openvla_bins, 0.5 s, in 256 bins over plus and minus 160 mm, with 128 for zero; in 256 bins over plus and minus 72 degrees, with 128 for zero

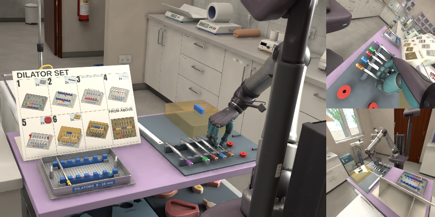R 202 129 1477, -14 93 33, -86 4 -50, 12, tips 15 33 124, 24 61 125, 6 60 125, -10 41 66, -22 39 59. Base. Camera 679, 8 -93 -36

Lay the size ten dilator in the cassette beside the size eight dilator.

128 128 128 128 128 128 0 128 131 128 128 122 128 128 124 128 128 128 128 128 128 128 128 128 128
